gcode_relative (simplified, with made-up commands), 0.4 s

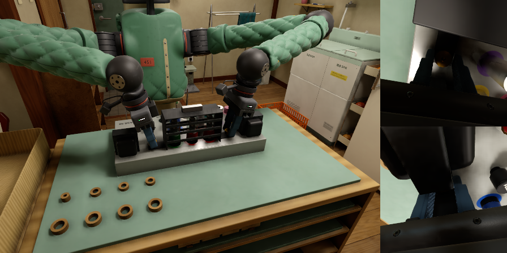R 729 -94 85, -1 24 -97, -100 -4 0, 29. L 726 150 82, 1 -24 -97, -100 -4 0, 29. Base. Camera 1303 -129 470, -83 22 -51, 25 97 0

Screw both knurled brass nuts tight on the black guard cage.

T1 G91 G1 X0.9 Y0.2 Z-0.5 A0.0 B0.1 C27.7 S13.3
T2 G91 G1 X-0.4 Y0.0 Z-0.4 A0.1 B0.1 C27.6 S13.7
